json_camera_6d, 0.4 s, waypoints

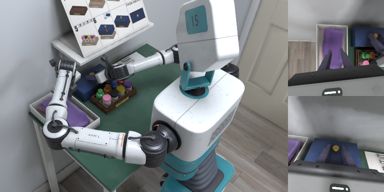R -269 -110 1657, -63 0 77, 68 -48 56, 47. L -355 11 1447, -23 46 86, 57 -65 50, 37. Base. Camera 1194, 8 -71 -70
{"right": {"position": [-0.269, -0.110, 1.657], "rotation": [-0.374, -0.876, -0.305, 0.678, -0.482, 0.555], "gripper": 0.047}, "left": {"position": [-0.355, 0.011, 1.447], "rotation": [-0.792, -0.600, 0.111, 0.566, -0.654, 0.502], "gripper": 0.037}, "base": [0.000, 0.000, 0.000]}

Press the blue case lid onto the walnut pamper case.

{"right": {"position": [-0.269, -0.109, 1.657], "rotation": [-0.374, -0.876, -0.304, 0.678, -0.482, 0.555], "gripper": 0.023}, "left": {"position": [-0.355, 0.011, 1.447], "rotation": [-0.792, -0.600, 0.111, 0.566, -0.654, 0.502], "gripper": 0.037}, "base": [0.000, 0.000, 0.000]}
